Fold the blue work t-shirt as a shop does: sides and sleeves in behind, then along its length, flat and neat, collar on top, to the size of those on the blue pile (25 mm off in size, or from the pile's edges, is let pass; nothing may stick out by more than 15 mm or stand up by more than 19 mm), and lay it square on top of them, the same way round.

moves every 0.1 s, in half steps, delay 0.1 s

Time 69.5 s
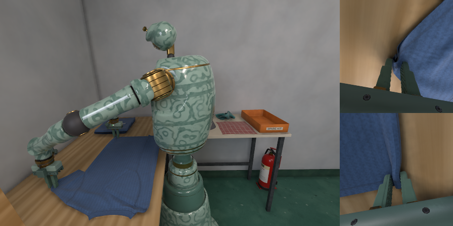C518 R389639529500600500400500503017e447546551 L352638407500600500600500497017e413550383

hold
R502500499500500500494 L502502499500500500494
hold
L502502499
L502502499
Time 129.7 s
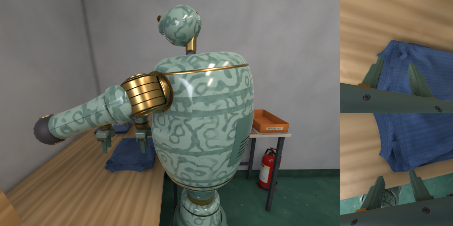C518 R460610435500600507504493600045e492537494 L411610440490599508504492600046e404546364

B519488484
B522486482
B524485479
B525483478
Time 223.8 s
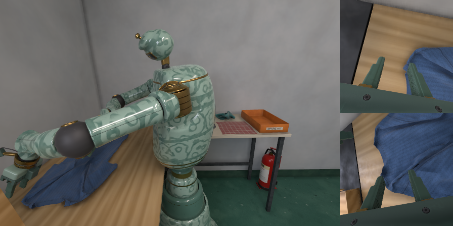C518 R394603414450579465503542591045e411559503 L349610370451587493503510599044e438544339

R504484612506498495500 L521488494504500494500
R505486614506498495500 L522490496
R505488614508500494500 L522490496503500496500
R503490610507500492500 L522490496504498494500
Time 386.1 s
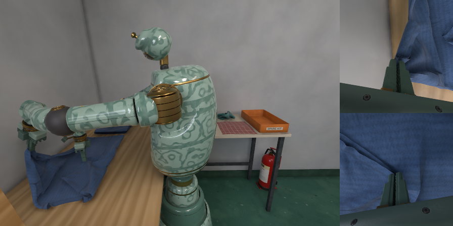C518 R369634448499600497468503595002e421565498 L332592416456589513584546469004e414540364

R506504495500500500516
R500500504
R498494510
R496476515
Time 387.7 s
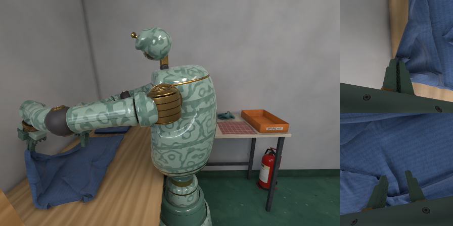C518 R364616467492600498513503599033e422555516 L332592416456589513584546469004e414540364

R485486559499538503500
R484492562498538505500
R483496564496538506500
R484500563496538506500
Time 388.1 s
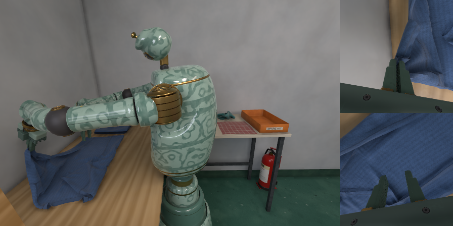C518 R360614479489599500539505592033e424553523 L332592416456589513584546469004e414540364

R483500564496538506500
R484500566496538506500
R483500569494538505500
R484502571495536507500
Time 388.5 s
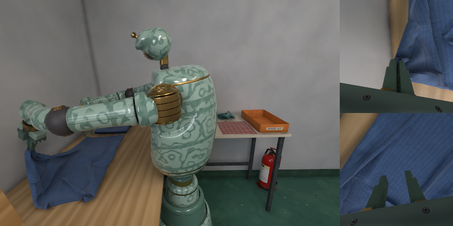C518 R357614493485599501563509577033e427553529 L332592416456589513584546469004e414540364

R483502573496536506500
R482504571496538506500
R482504571495538507500
R484506575495538507500
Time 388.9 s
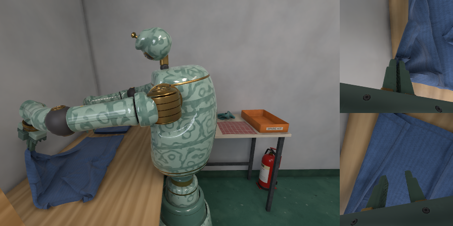C518 R353615508481598502581515557033e430553534 L332592416456589513584546469004e414540364

R484506575495536507500
R484508568496532504500
R486508558497528504500
R489506541499520503500
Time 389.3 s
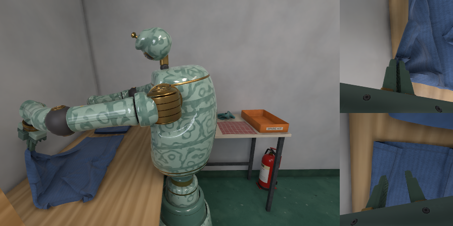C518 R349616523478597503592520534033e432553536 L332592416456589513584546469004e414540364

R494504528499514503500
hold
hold
hold
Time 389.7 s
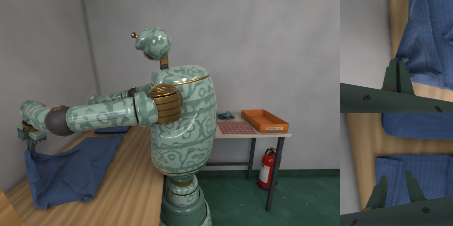C518 R347618530477597505595522523033e431553535 L332592416456589513584546469004e414540364

hold
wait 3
R500498500501496502500
R500498500503492501500
R500500500504484498500
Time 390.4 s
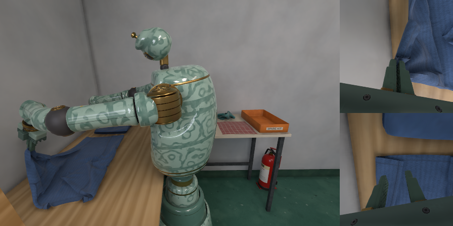C518 R347617529476597505594522525033e432553535 L332592416456589513584546469004e414540364

R500500500505478497500
R498500501506472499500
R496502502508468498500e496494497
R496504502508466498500
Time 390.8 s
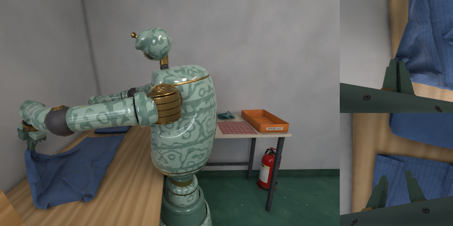C518 R347618530476597505589520542033e431554535 L332592416456589513584546469004e414540364

R496506500508466498500
R496508500508466498500
R496510502508464498500
R496510502508464498500
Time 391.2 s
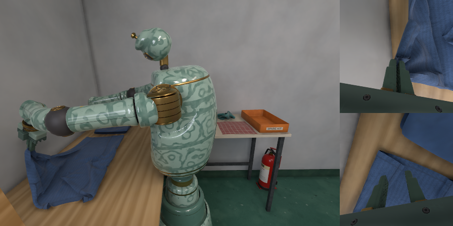C518 R346620530477597504576515564033e430553533 L332592416456589513584546469004e414540364

R496512500508466498500
R496514500508466498500
R496516500510466497500
R496518500510466497500
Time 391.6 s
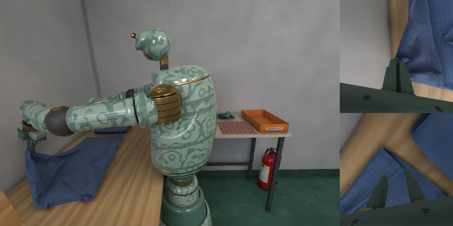C518 R345623530478597504557510581033e428555530 L332592416456589513584546469004e414540364

R496520500508466498500
R496524500508466498500
R494528501508468498500
R493536499506472499500
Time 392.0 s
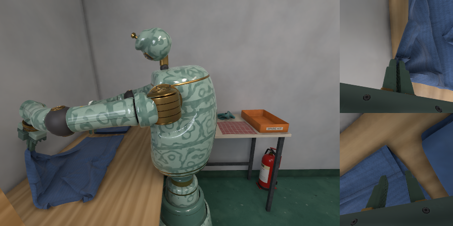C518 R344628530478598505536503593033e426556526 L332592416456589513584546469004e414540364

R495542498504478500500
R497536499504484500500
R500524500503490501500e490502462
R503510501e497500484
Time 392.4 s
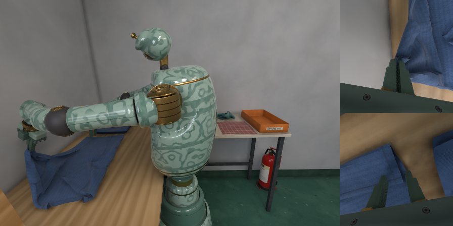C518 R343635530479598504521500598033e422558515 L332592416456589513584546469004e414540364

hold
R500500500
R499500498500500500496e502500499
R499498498e500500500
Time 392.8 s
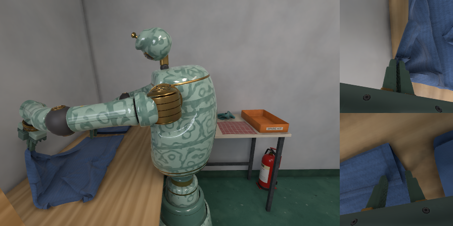C518 R343637530478597504521500598032e422558512 L332592416456589513584546469004e414540364

R500498504e500498496
Re498498492
Re500498496
Re502498499
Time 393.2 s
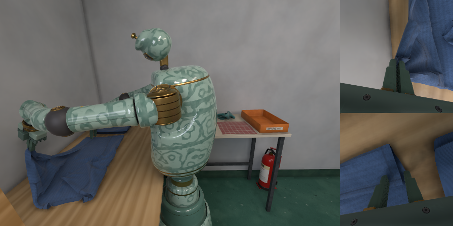C518 R343636530478597504520500598029e421558512 L332592416456589513584546469004e414540364

R503498501501500502494e499498498
Re497496486 Le501506502
R504500500500500500500e492496475
Re493498481
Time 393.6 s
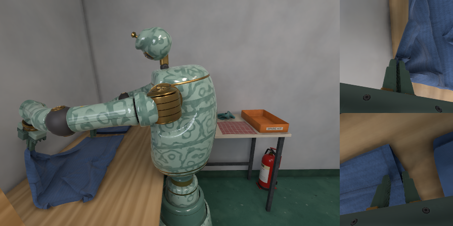C518 R343636531477597505520500598023e421558510 L332591416456589513584546469004e414540364

hold
hold
hold
R500498500500500500495
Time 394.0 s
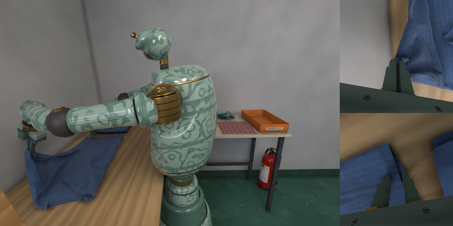C518 R343637531478597504520500598023e420557508 L332592416456589513584546469004e414541364

R498498501
hold
R501498502
R501498502500500500494
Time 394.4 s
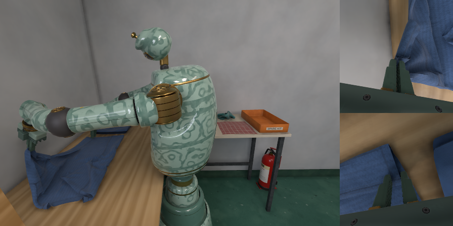C518 R343636531478597505520500598018e421558510 L332592416456589513584546469004e414541364

Re504502513
R502498504500500500488
R504500503
hold
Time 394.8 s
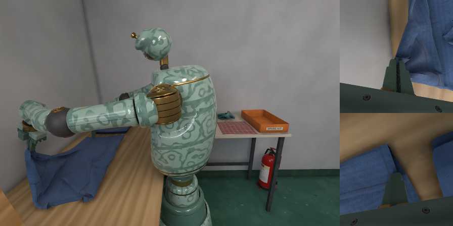C518 R343636531478597505520500598000e421558512 L332592416456589513584546469004e414541364

hold
Re497498490
R501496502e493496481
Re495496485
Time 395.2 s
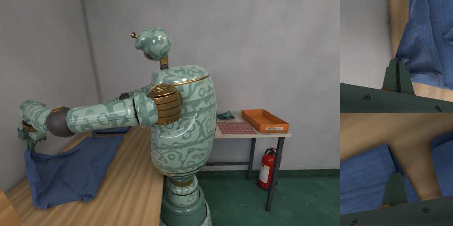C518 R343637531478597504520500598000e421558512 L332592416456589513584546469004e414541364

R502498504
hold
hold
R502500499
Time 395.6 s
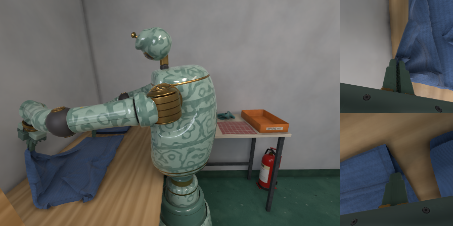C518 R343637532478597505520500598000e421558510 L332592416456589513584546469004e414541364

hold
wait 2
R495490498503502505520e524508562
R494484496504504512500e540512599
R499484498503504514534e540508590
